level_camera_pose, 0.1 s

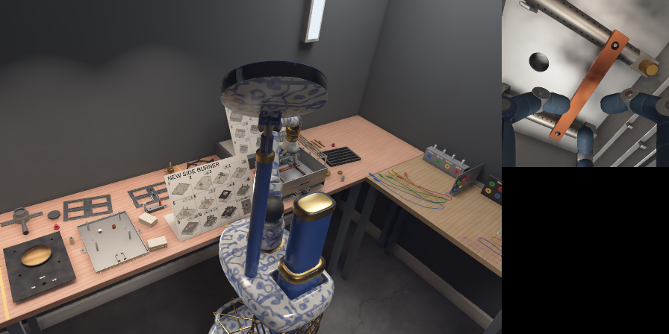R 281 1104 1659, 0 100 1, -56 -1 83, 36, tips 0 -26 132, 22 13 133, -23 13 132. Base. Camera 1202, 5 57 82, 100 -8 0
R570776665500600501444499583036t500500500i500500500m500500500 B500500500

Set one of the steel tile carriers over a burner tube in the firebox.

R570766665500600501444499583035i499500500
